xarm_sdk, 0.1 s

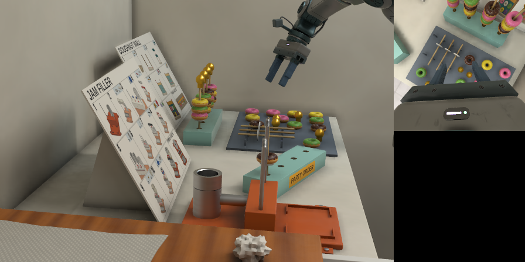R 519 -193 164, 47 17 -87, 34 -94 0, 62. Base. Camera 923 1522 485, -9 -96 -27, -100 9 2
arm.set_servo_cartesian([518.6, -193.1, 163.6, 179.9, -29.9, 20.0])
arm.set_gripper_position(482)
base.move(0.0, 0.0, 0.0)

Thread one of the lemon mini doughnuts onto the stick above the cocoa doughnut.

arm.set_servo_cartesian([535.6, -240.1, 134.5, 179.9, -29.9, 19.5])
base.move(-0.2, 0.0, 0.0)
